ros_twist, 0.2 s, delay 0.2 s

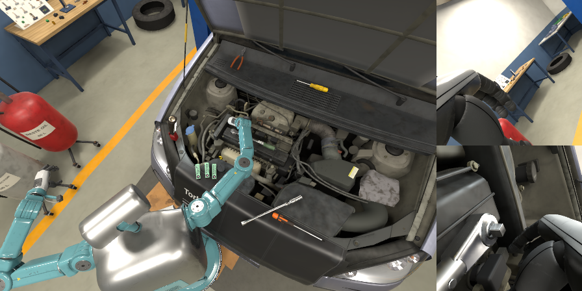R 634 -629 844, 32 -46 -83, 78 63 -5, 47, tips 15 4 124, 15 89 125, 6 44 74. L 501 360 1119, 50 0 -87, -87 0 -50, 46, tips 15 -16 124, 21 -77 125, 4 -77 125. Base. Camera -103 -315 2006, 47 -10 -88, -33 -94 -7

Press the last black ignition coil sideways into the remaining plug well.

right_twist: {linear: {x: -0.068, y: 0.016, z: 0.214}, angular: {x: 0.00, y: 0.00, z: 0.00}}
right_gripper: {position: 0.048}
right_thumb: {thumb_x: 0.000, thumb_y: 0.000, thumb_z: 0.000}
right_index: {index_x: 0.000, index_y: 0.000, index_z: 0.000}
right_middle: {middle_x: 0.000, middle_y: 0.000, middle_z: 0.000}
left_twist: {linear: {x: 0.000, y: 0.000, z: 0.000}, angular: {x: 0.00, y: 0.00, z: 0.00}}
left_gripper: {position: 0.046}
left_thumb: {thumb_x: 0.000, thumb_y: 0.000, thumb_z: 0.000}
left_index: {index_x: 0.000, index_y: 0.000, index_z: 0.000}
left_middle: {middle_x: 0.000, middle_y: 0.000, middle_z: 0.000}
cmd_vel: {linear: {x: 0.000, y: 0.000}, angular: {z: 0.00}}
